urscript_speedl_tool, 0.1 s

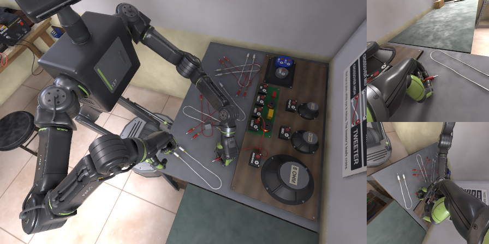R -93 542 162, 40 87 -28, 24 19 95, 10, tips 17 29 106, 18 65 107, 6 44 74, -10 40 66, -21 39 60. L 85 813 228, -35 92 -20, -40 5 92, 0, tips 19 -35 104, 19 -56 107, 6 -44 73, -10 -40 65, -21 -39 58. Base. Camera 807, -8 88 46, 100 9 0

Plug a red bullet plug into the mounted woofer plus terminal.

speedl(in_tool([0.000, 0.000, 0.000, 0.00, 0.00, 0.00]), a=5) # right
rq_move(227) # right
set_thumb([0.000, 0.000, 0.000]) # right
set_index([0.000, 0.000, 0.000]) # right
set_middle([0.000, 0.000, 0.000]) # right
set_ring([0.000, 0.000, 0.000]) # right
set_little([0.000, 0.000, 0.000]) # right
speedl(in_tool([0.012, -0.015, -0.060, 0.23, -0.08, 0.10]), a=5) # left
rq_move(255) # left
set_thumb([0.000, 0.000, 0.000]) # left
set_index([0.000, 0.000, 0.000]) # left
set_middle([0.000, -0.001, -0.016]) # left
set_ring([0.000, 0.003, -0.014]) # left
set_little([0.010, 0.000, -0.014]) # left
set_base([0.000, 0.000, 0.00])
